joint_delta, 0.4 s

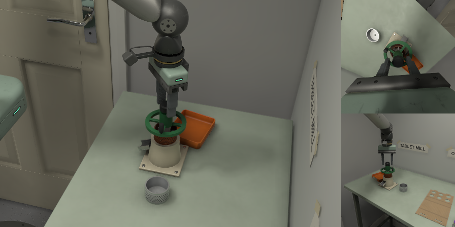R joints -8 29 0 93 0 58 150, 574 81 173, 0 0 -100, -63 77 0, 46. Torso joints 537. Camera 770 -739 806, -17 77 -62, 97 25 4

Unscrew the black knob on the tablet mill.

R500500500500500501500475
